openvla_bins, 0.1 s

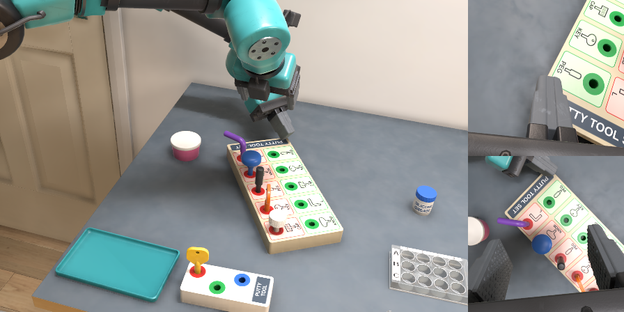R 64 -113 926, 16 39 91, 94 22 -26, 76. L 113 -54 1127, 45 88 -18, -82 32 -48, 0. Camera 673, 4 -80 -59

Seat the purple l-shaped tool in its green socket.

124 129 137 128 117 121 206 128 128 128 128 128 128 0
